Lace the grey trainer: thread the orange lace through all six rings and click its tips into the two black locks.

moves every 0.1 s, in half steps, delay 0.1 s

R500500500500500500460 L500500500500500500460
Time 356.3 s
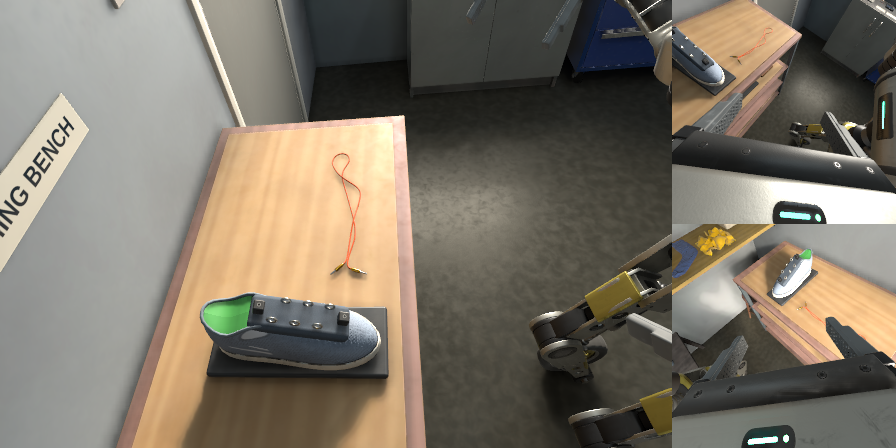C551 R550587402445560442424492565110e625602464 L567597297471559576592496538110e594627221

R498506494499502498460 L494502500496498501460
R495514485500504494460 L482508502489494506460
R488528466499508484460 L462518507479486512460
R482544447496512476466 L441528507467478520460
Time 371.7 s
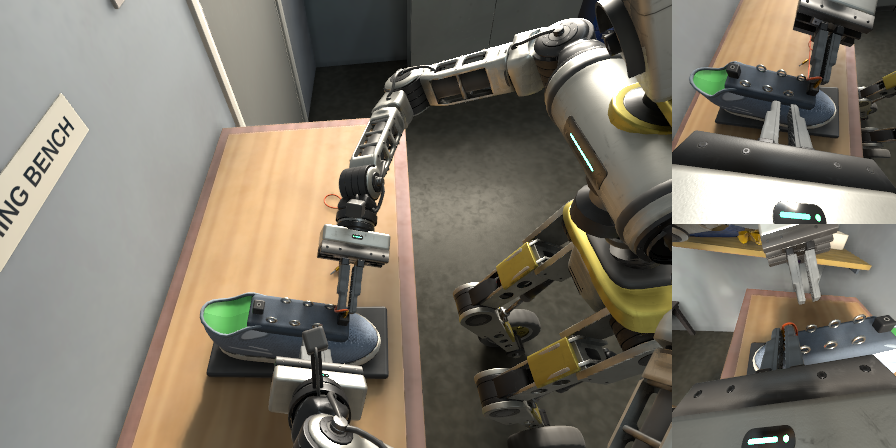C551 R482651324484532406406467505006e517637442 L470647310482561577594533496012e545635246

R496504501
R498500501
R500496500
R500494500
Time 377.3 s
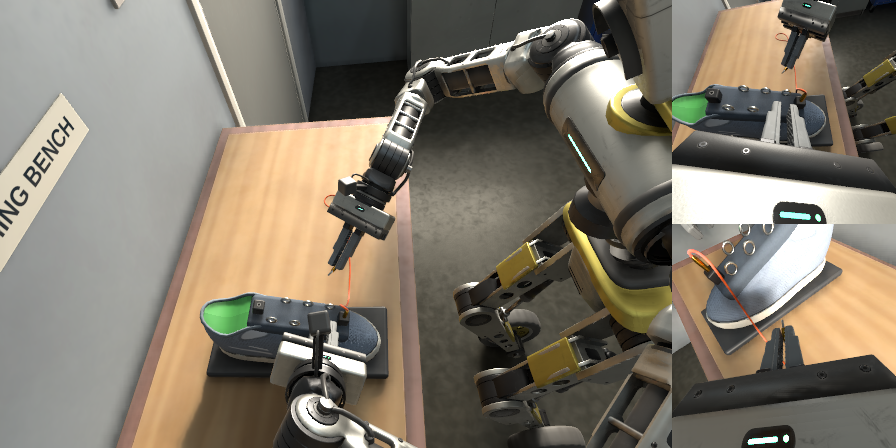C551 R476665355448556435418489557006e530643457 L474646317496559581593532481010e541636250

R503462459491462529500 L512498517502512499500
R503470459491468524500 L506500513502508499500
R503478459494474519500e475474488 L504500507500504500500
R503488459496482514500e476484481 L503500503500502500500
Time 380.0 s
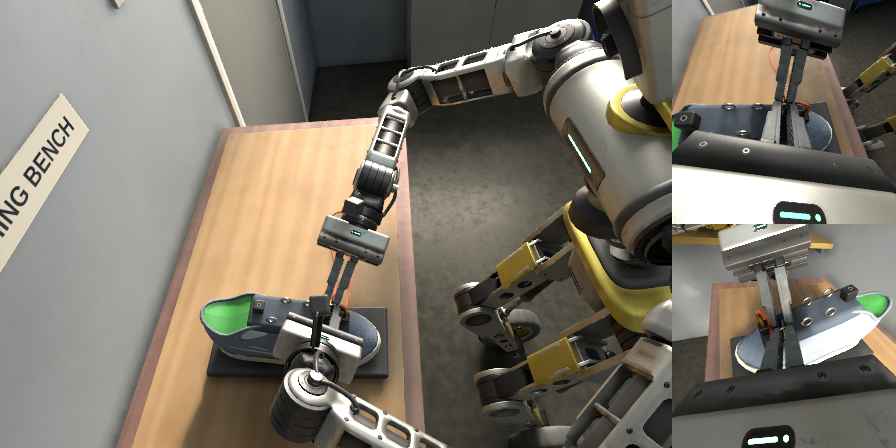C551 R475653330462536415409468528006e520639445 L475653327504558582591532473010e537639256

hold
hold
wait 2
R498500501500500500510
R498500501500500500507
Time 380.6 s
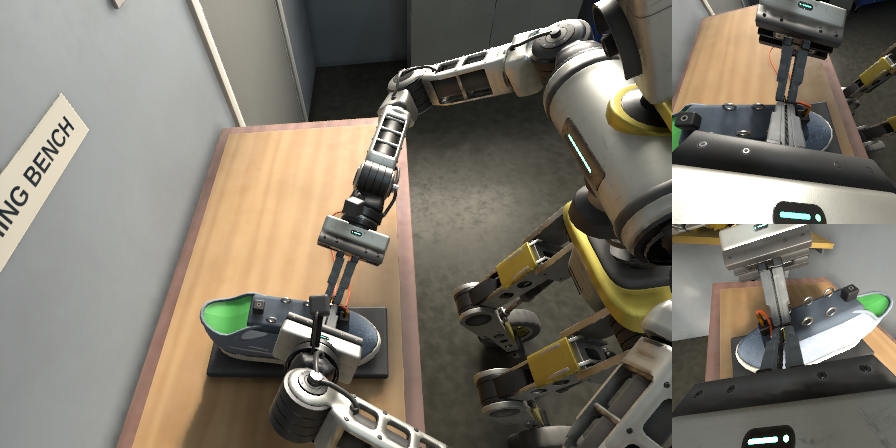C551 R476654330462536415409468527006e520639445 L475653327504558582591532473002e537639256

hold
R501500497
R504496499 L498498494
R504488501 L497494486
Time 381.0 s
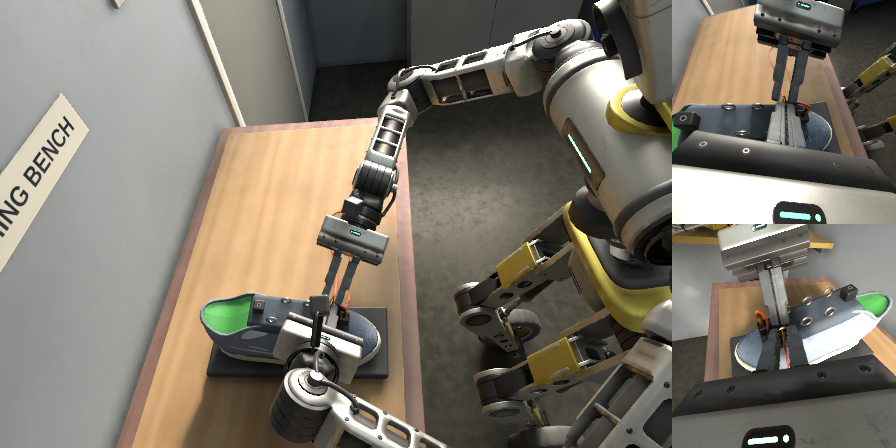C551 R475654330462536415409468527013e520639445 L475653327505558582591532473002e537639256

R507480502 L497492480500498500500
R511470501 L496490476
R510468499500498500500 L498490475504494499500
R506474494498494501500 L500490477510488499500
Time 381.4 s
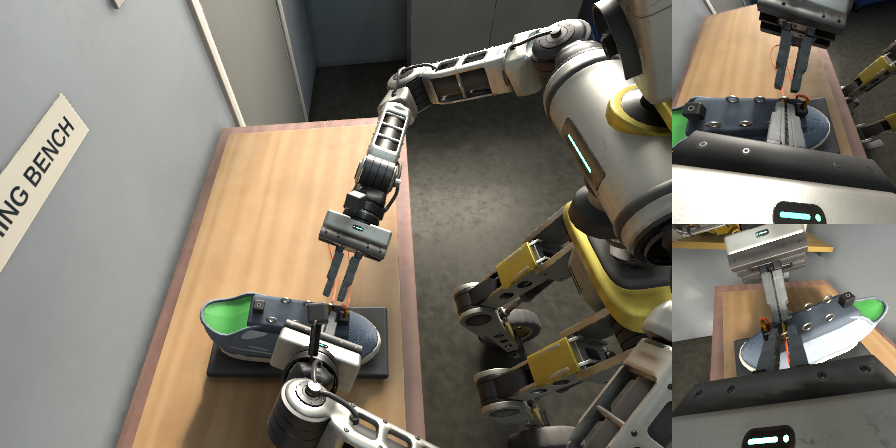C551 R477649330462536415409468527013e520638445 L474651323504558582591532473002e538638254

R502484482498484501500 L502494480516486499500
R496496470498476501500 L500498483522488497500
R491502467496474501500e469444479 L499496485528492497500
R488504470496476501500 L499496485533496497500
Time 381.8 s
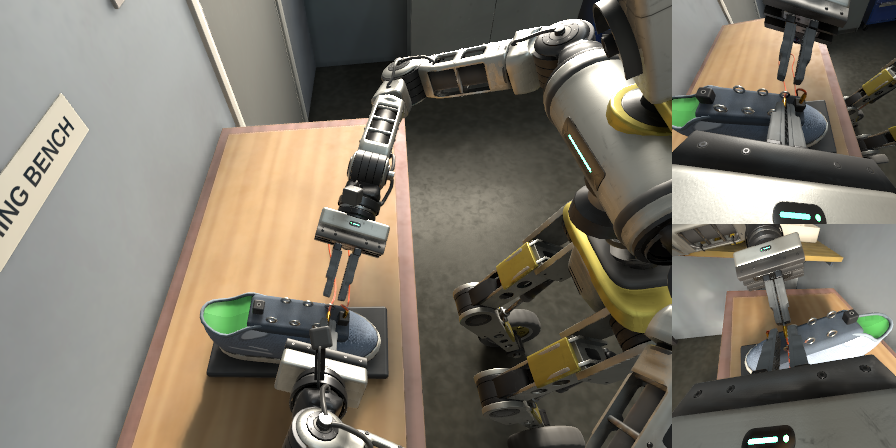C551 R478646327471535411407468518013e516631444 L475650319497548588593533485002e543641251

R489506474496482501500 L501496489530500496500
R495510479498488501500e496516476 L501498491524500496500
R497510484e498514482 L501498496516500499500
R498508488e498506488
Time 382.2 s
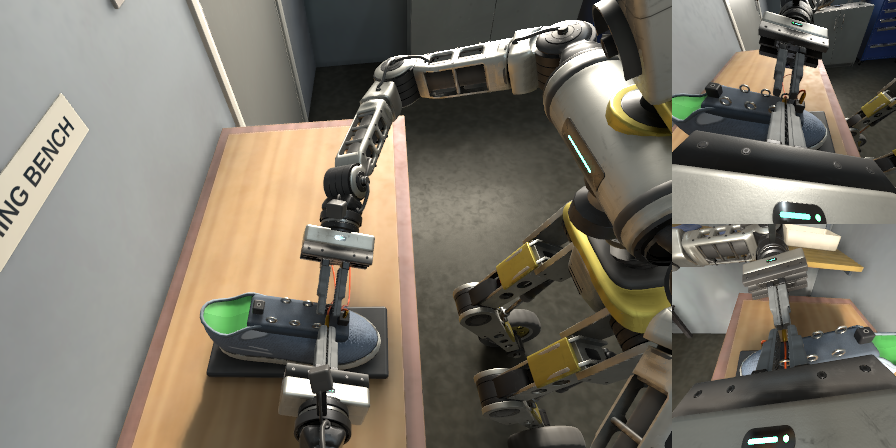C551 R475647321483532407406468506013e513628439 L475649316497530595594532493002e547646252

R498506494e498502494
R499502498e499500498
hold
hold
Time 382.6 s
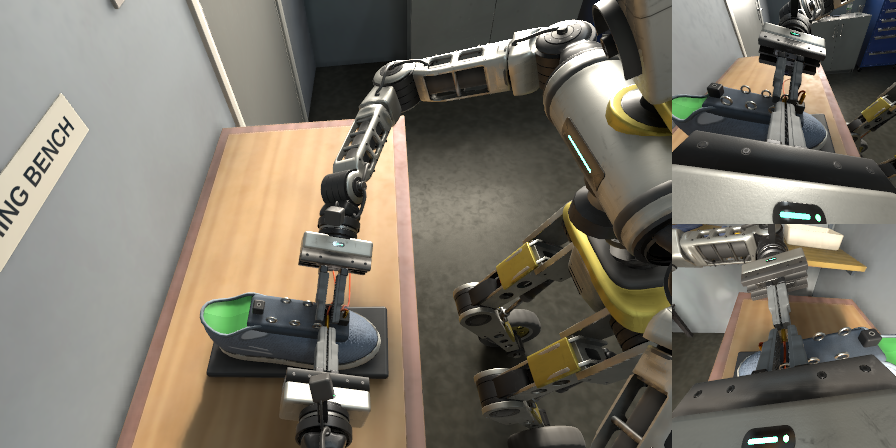C551 R475648319484533407406468505013e512629437 L475649316497525597594533495002e547646252

hold
R500500500500500500488
hold
R498500501
hold
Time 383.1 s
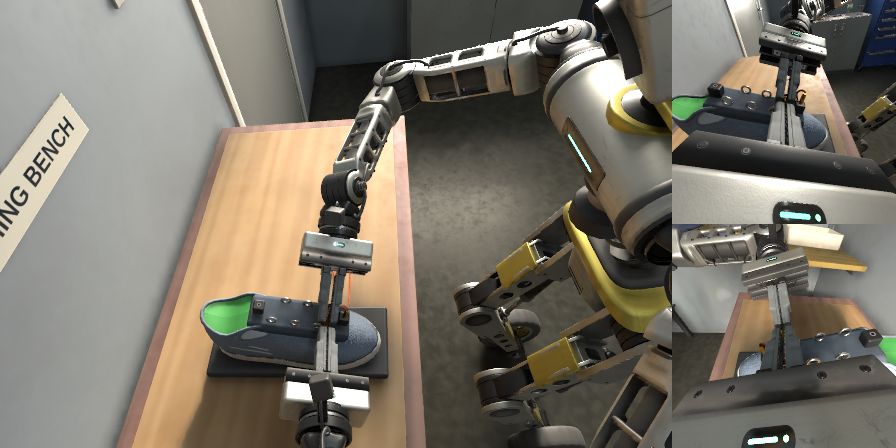C551 R475648319484533407405468505006e512629437 L474649316496525597594533495002e547646252

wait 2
L501500497500500500510
R498500501502500499500 L501500497500500500508
R496498508511502501500 L499500490498500501500
R497496516521506499500 L495504485494498500500
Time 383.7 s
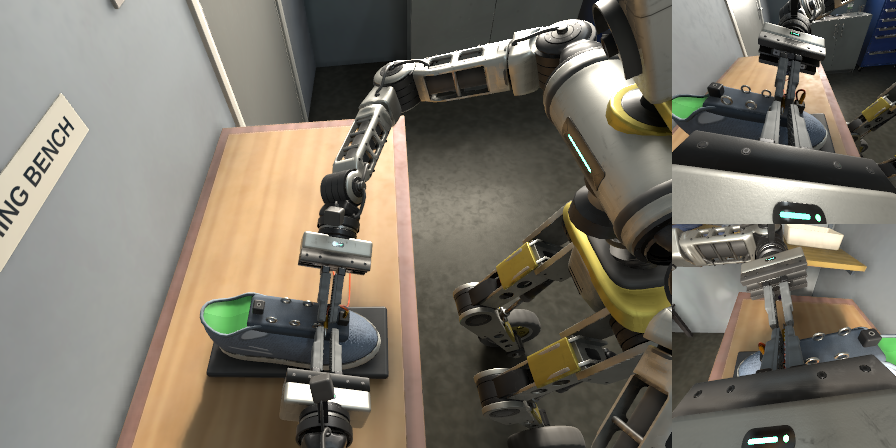C551 R475649319484533407405468505006e512629437 L475649316496525597594533495009e547646252

R494496521527510499500 L486508490485494501500
R491496524531512498500e487424500 L481514500477492501500
R491496524534512499500 L482516508475492500500
R494498519534510499500 L487514511481492500500
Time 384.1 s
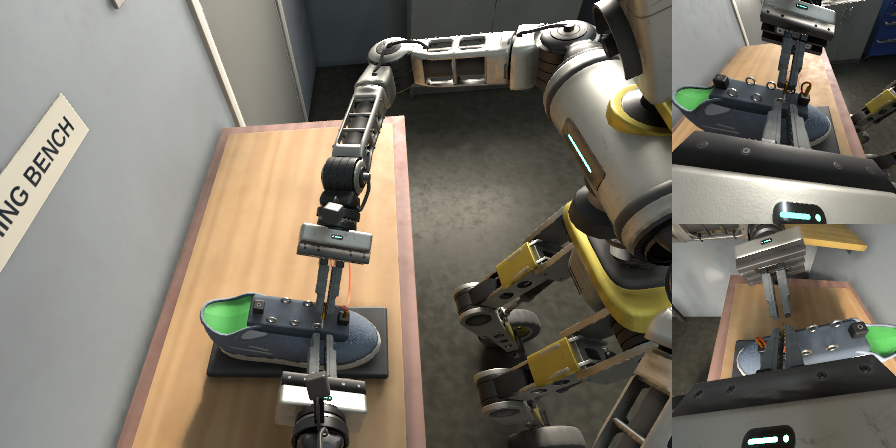C551 R473648323479550416406468505006e509615437 L472651314493535594594533495009e546644251

R494502508533510497500 L491510511490496501500
R496506499531512498500 L496510512
R497506492523508499500 L498506511
R499506490513504500500 L499504509
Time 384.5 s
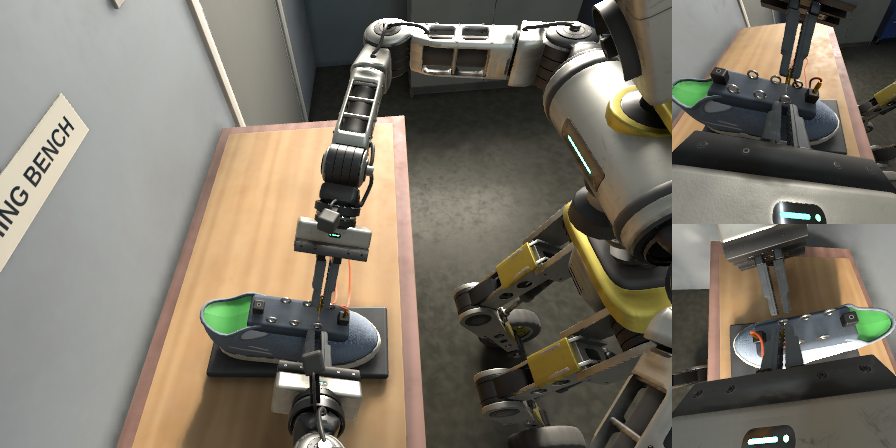C551 R472648326473569432405468505006e507605432 L470653316490543590594533495009e545643251

R496510489503500501500
R495510485494498500500
R495510487487496500500 L500502500
R497506491484494501500
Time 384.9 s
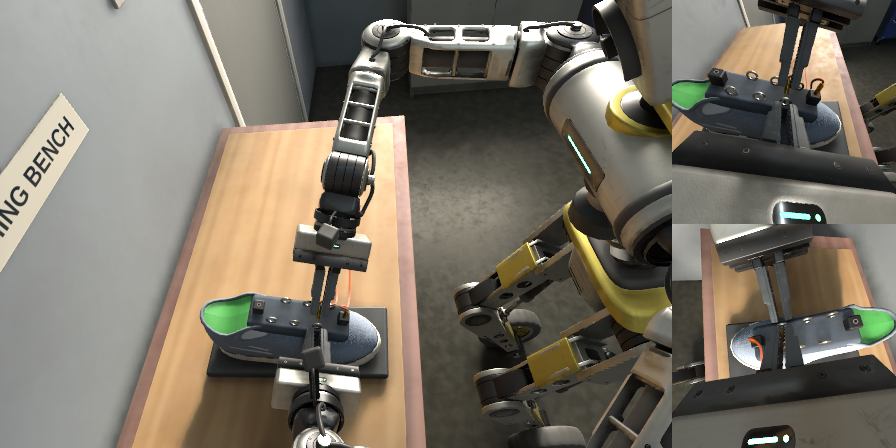C551 R471650323473571435406468505006e506604428 L470654318490543590594533495009e544644252

R497504492482494502500 L500500500
R498504494483494500500
R500504494485496501500
R499502496490498501500
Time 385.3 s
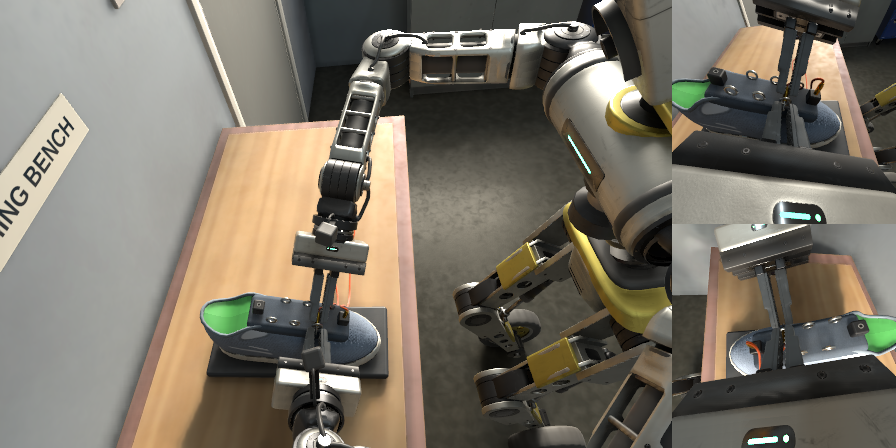C551 R471651321475562426405468504006e507610430 L470654318490543590594533495009e544644252

R499500498494498500500
hold
hold
hold
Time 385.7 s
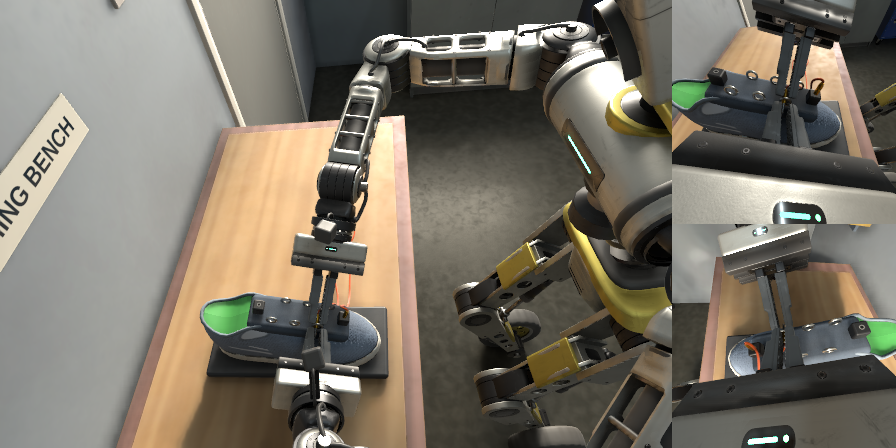C551 R470651321476558422406468505006e507613431 L470654318490543590594533495009e544644252

L500500500500500500491
hold
hold
hold
hold
